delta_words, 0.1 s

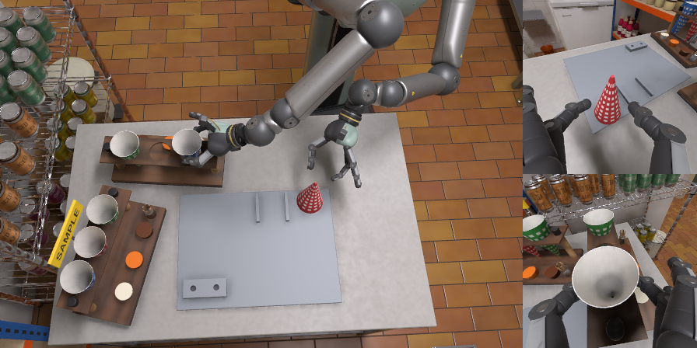R -188 1068 532, -82 57 11, 15 3 99, 60, tips 0 -44 145, 23 86 140, 0 34 146, -23 87 141. L 179 1110 477, -41 54 -73, -87 -1 49, 54, tips 0 36 145, 23 -102 129, 0 -35 146, -23 -102 129. Base. Camera 1255, 0 92 39, 100 -1 0

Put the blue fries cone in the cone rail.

R down 14 near 1 cw 1 close 15t500503500i500500500m500493499r500500500 L right 0 open 1t500500500i500500500m500500500r500501501 B500500500
